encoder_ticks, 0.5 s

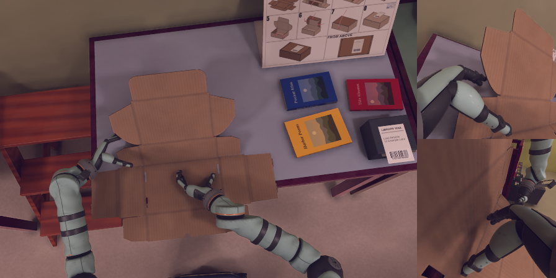R joints 39 28 -44 106 27 -51 -22, 545 -16 12, 79 -4 -61, 8 100 4, 81, tips 13 -11 103, 18 89 104, 3 90 105. L joints 37 15 16 79 91 -77 41, 625 179 72, 4 -95 -31, -99 -7 8, 81, tips 13 10 103, 18 -89 104, 3 -90 105. Torso joints 177. Base. Camera 310 -72 1084, 31 1 -95, -6 -100 -3
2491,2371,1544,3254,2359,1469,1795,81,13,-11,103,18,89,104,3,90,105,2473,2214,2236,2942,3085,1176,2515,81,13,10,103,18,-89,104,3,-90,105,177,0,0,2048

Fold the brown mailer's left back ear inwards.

2494,2372,1534,3240,2367,1476,1787,73,25,-5,105,33,92,101,3,90,105,2455,2257,2246,2931,3107,1151,2478,81,13,10,104,18,-90,103,3,-90,105,176,0,0,2048
